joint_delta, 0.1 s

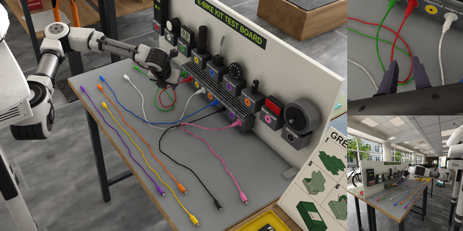R joints -60 103 91 114 -71 -85 -93, 781 87 102, 41 30 -86, 60 -80 1, 25. Torso joints 603. Base. Camera 141 -952 1036, 40 63 -67, 84 -54 0

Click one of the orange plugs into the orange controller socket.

R438507496538491467438500 B500500500
